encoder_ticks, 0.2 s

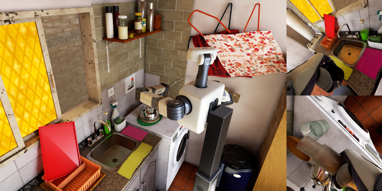R joints -12 56 -28 87 151 3 75, 490 -426 123, 96 26 1, 3 -9 -100, 14, tips 16 23 121, 20 57 123, 7 47 123, -12 53 120, -27 73 109. L joints 83 -7 -100 78 74 -115 163, 481 -50 315, 0 0 -100, -21 -98 0, 46, tips 15 -15 124, 21 -75 125, 5 -76 125, -13 -68 121, -28 -83 110. Torso joints 939. Base. Camera -470 1045 1211, 62 -64 -46, -71 -70 1
1916,2691,1733,3036,3771,2082,2904,14,16,23,121,20,57,123,7,47,123,-12,53,120,-27,73,109,2987,1968,909,2931,2891,739,3897,46,15,-15,124,21,-75,125,5,-76,125,-13,-68,121,-28,-83,110,939,0,0,2048

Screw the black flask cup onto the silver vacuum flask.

1913,2656,1743,3019,3682,2112,2913,0,19,64,105,20,37,115,5,39,119,-12,51,119,-27,72,109,2987,1970,909,2934,2891,739,3899,31,17,-50,115,20,-54,120,5,-62,121,-12,-65,121,-28,-83,110,940,0,0,2048
